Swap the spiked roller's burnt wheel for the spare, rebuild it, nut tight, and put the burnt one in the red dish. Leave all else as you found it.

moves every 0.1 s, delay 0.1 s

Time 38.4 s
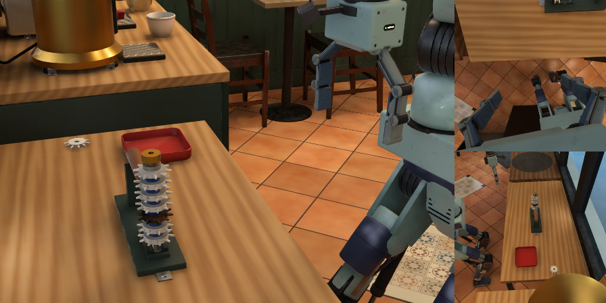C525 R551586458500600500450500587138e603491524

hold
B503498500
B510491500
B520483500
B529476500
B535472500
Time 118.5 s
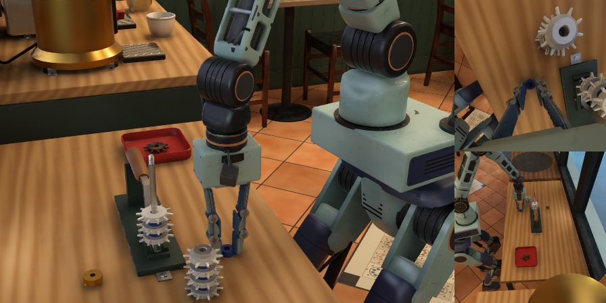C525 R504643468500600500405500470023e539504509

hold
hold
hold
R500493500
R500484500
R498470499
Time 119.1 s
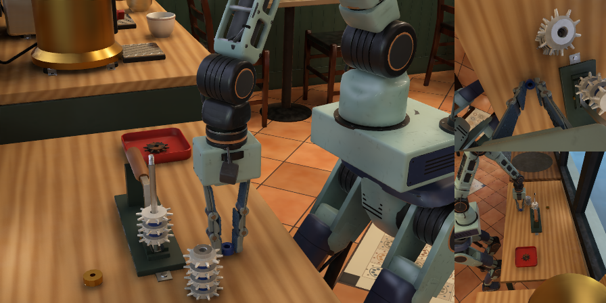C525 R504641468500600500405500470023e540503509

R496460499
R494453499
R491451499
R487451498
R482452498
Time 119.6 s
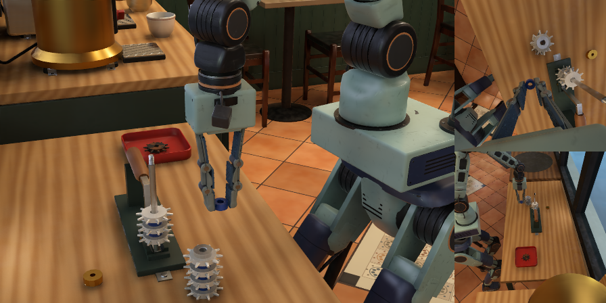C525 R501618468499600500405499470023e549497518

R477454497
R473457496
R468461496
R464467496
R463480495
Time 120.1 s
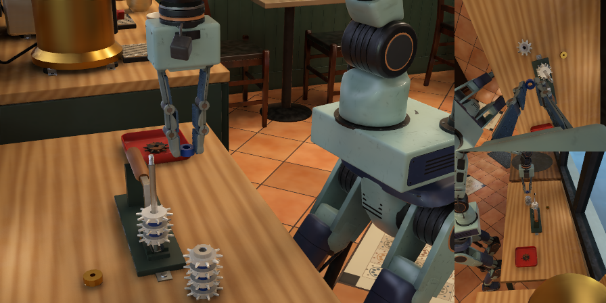C525 R487594466500600500405500470023e550496521

R466492495
R478505497
R490513499
R497512500
R499507500
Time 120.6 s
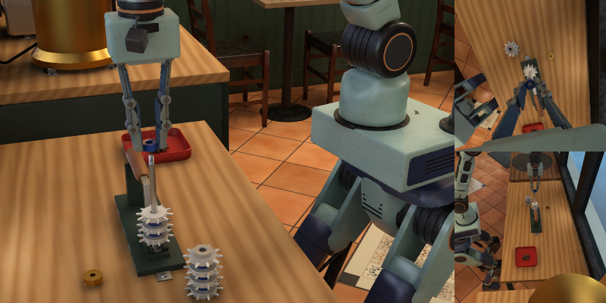C525 R476593465500600500405500470023e541500517

hold
hold
hold
R501503500
R501507500
R500510500
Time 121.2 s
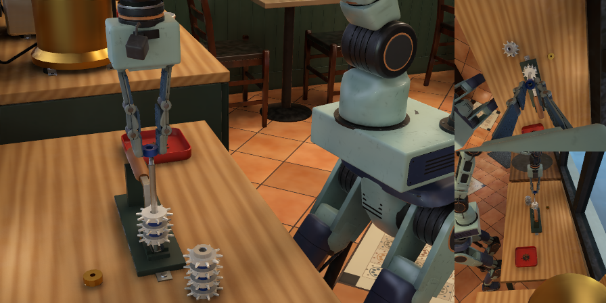C525 R476595465500600500405500470023e541500517

R500511500
R500510500
R500508500
hold
hold
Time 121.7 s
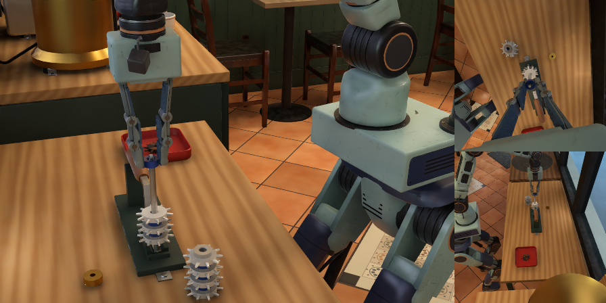C525 R476599465500600500405500470023e540501517

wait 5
R499502499
hold
hold
R500500499
hold
R500500500
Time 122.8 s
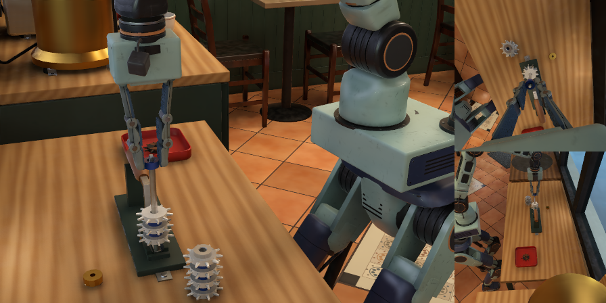C525 R476600465500600500405500470023e540501516

hold
R499499501
R498499500
hold
R499501499
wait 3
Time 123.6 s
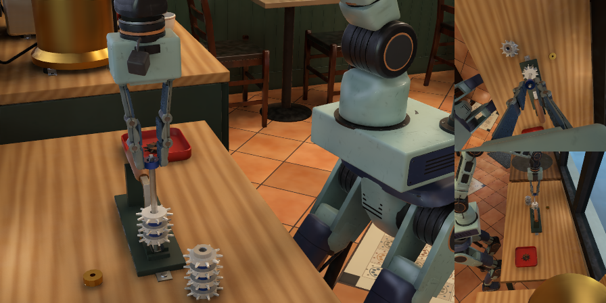C525 R476600465500600500405500470023e540501516

R499501500
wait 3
R499505499
R499511500
R500520500
R500528500
R500533500
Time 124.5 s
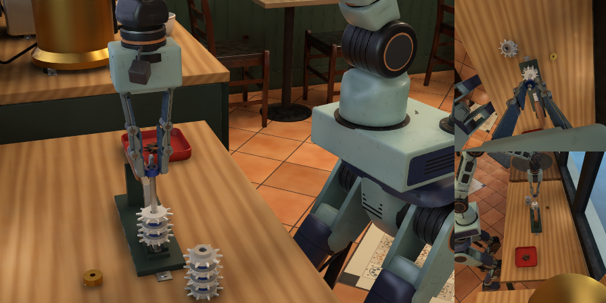C525 R476605465500600500405500470023e539502516

R500532500
R500525500
R500517500
R500510500
R500506500
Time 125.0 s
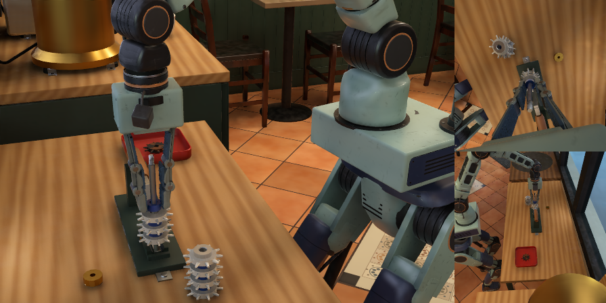C525 R476619465500600500405500470023e534505513

hold
hold
R500502500500500499527
hold
R500502500500500500500
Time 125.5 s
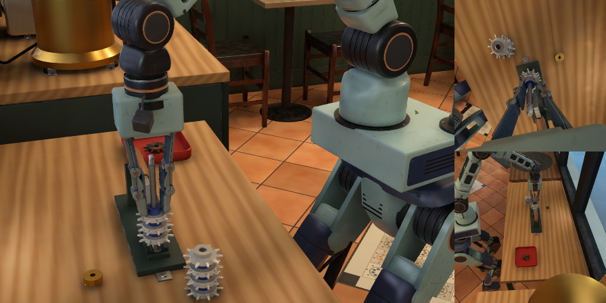C525 R475620465500600500405500470023e533506513

hold
hold
hold
R500495500
R500488499
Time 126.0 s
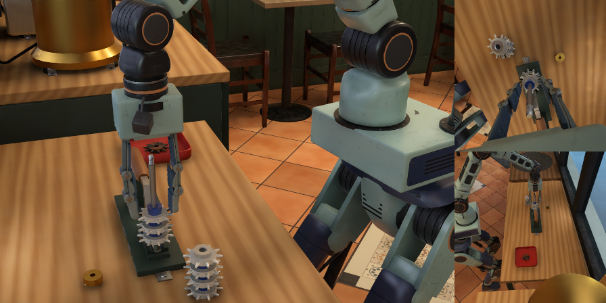C525 R475621465500600500405500470050e533506513

R503482496500500500520
R510480490
R519485480
R529496469
R534507463
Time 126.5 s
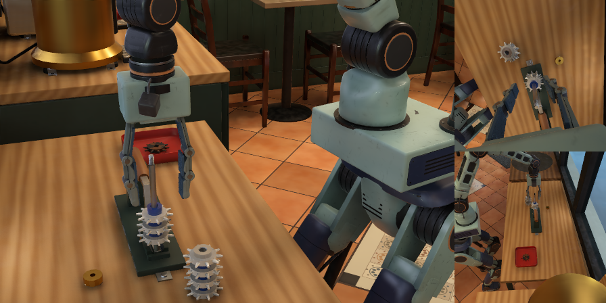C525 R480613460500600500405500470070e537503513

R534515464
R527518472
R517518483
R507515493
R502509498
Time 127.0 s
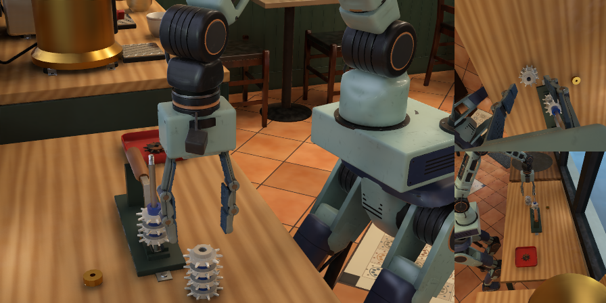C525 R495620444500600500405500470070e540506505

R500504500
hold
hold
R500504500
R500510500
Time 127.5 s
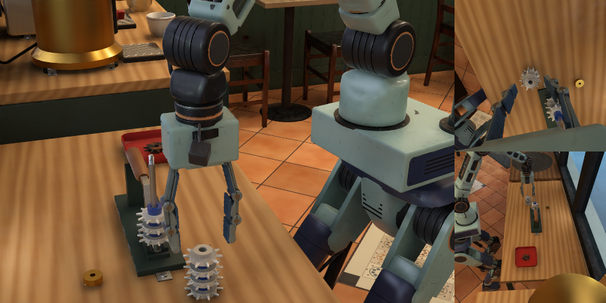C525 R495622443500600500405500470070e539506504

R500519500
R500526500e495509489
R500531501
R501532500
R500528500
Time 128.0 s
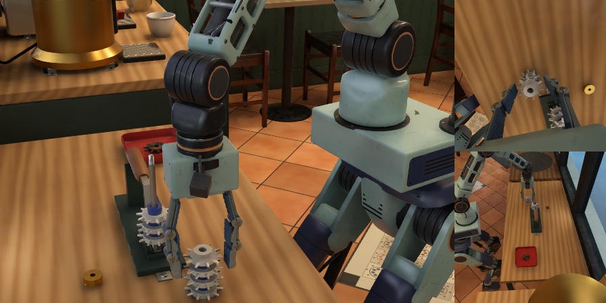C525 R495635444500600500405500470070e536510499

R500521500
R500512500
R500506500
hold
hold
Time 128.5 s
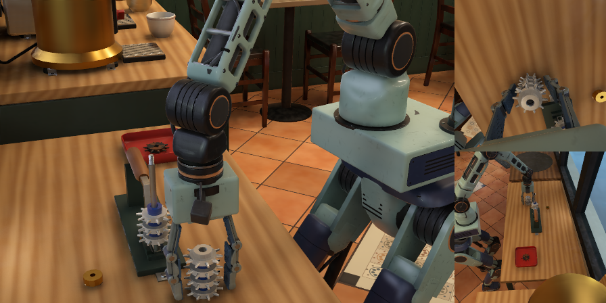C525 R495644443500600500405500470070e533515496

R500500500500500500476
hold
hold
hold
hold
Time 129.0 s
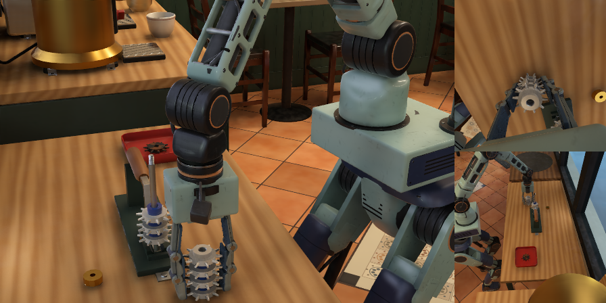C525 R495643443500600500405500470056e533515496

hold
hold
hold
R501497500
R501491500
R500482500
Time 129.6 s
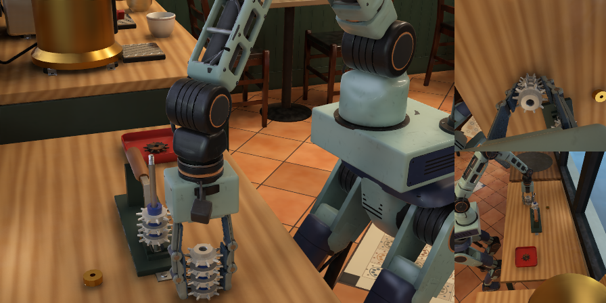C525 R496643443500600500405500470056e533514496

R499474501
R498465501
R498459502
R497457503
R496458504
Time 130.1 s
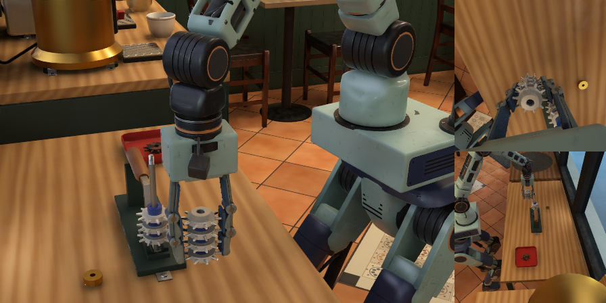C525 R495625444500600500405500470056e538508502

R494458505
R492458507
R490459509
R488461512
R485464516
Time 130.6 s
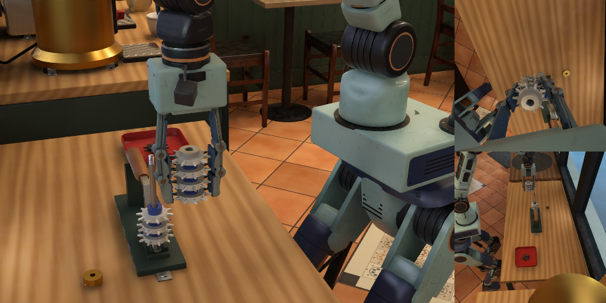C525 R491602448500600500405500470056e543502510

R481468520
R478477524
R476486525
R478497523
R482506520
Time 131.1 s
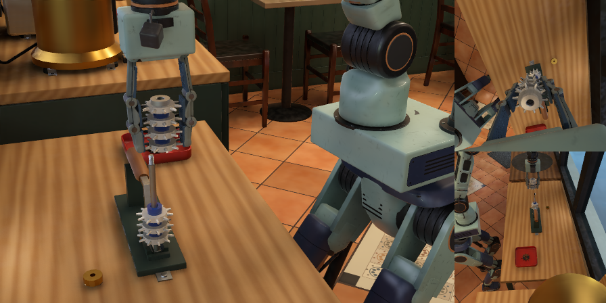C525 R480589460500600500405500470056e544499516

R488511512
R495511505
R499509501
R500505500
hold
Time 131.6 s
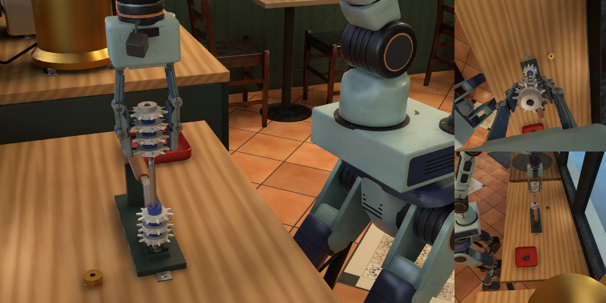C525 R476594464500600500405500470056e541500517

hold
hold
R501503500
R501507500
R500510500
R500510500
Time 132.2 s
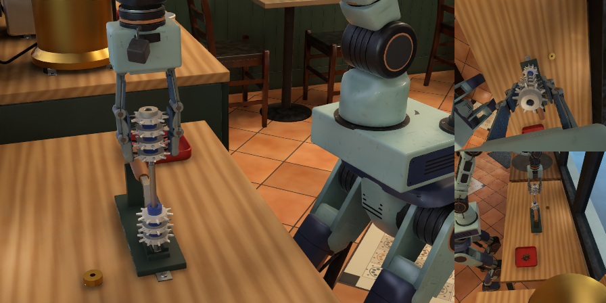C525 R476596464500600500405500470056e541501517

R500509500
R500507500
R500504500
hold
hold
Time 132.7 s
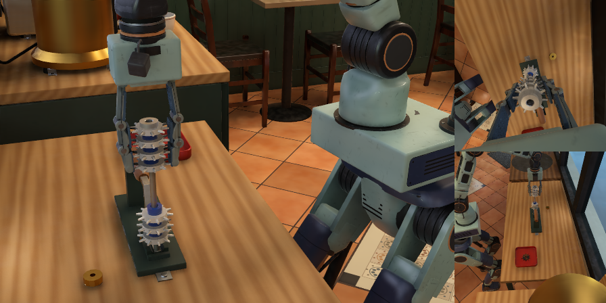C525 R476600464500600500405500470056e540501516

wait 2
R500504500
R500509500
R500517500
R500523500
R501527500
